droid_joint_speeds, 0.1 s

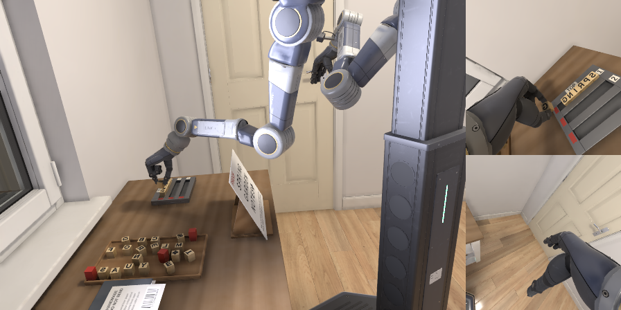R joints -66 50 71 128 -37 -98 -36, 422 -165 335, 0 0 -100, 100 0 0, 96, tips 15 -12 123, 21 106 124, 4 106 125, -13 107 122, -28 104 102. L joints 30 19 1 70 -20 -49 27, 502 501 89, 5 10 -99, -63 -77 -11, 7, tips 15 -31 124, 16 -61 125, 6 -45 63, -11 -42 56, -22 -41 51. Torso joints 687. Base. Camera -587 724 550, 85 -40 -34, -46 -88 -10

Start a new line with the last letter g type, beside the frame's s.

[0.00, 0.00, 0.00, 0.00, 0.00, 0.00, 0.00, 0.00, 0.000, 0.000, 0.000, 0.000, 0.000, 0.000, 0.000, 0.000, 0.000, 0.000, 0.000, 0.000, 0.000, 0.000, 0.000, -0.65, 0.48, -0.15, -0.65, -0.74, -0.34, 1.34, 1.00, 0.000, 0.000, 0.000, 0.000, 0.000, 0.000, 0.000, 0.000, 0.000, 0.000, 0.000, 0.000, 0.000, 0.000, 0.000, 0.000, 0.000, 0.000, 0.00]
